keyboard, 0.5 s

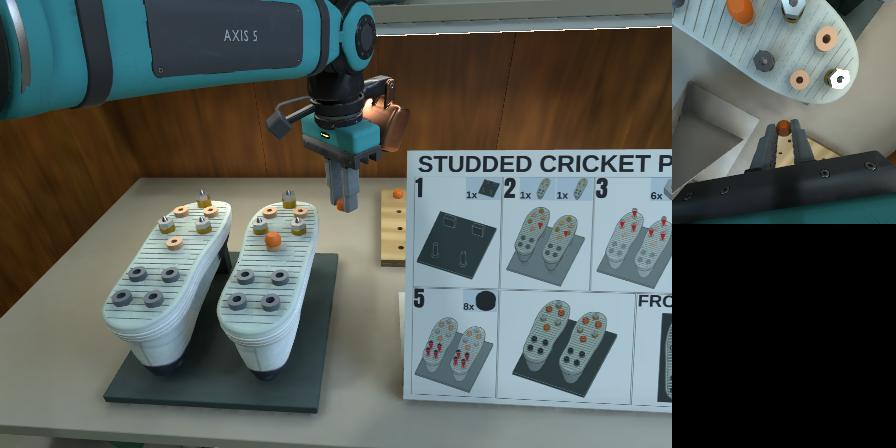R -3 321 548, 2 100 -1, -64 2 77, 20. Base. Camera 478, -3 55 83, 100 5 0

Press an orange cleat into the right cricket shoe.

> a109 r33 s38 x11
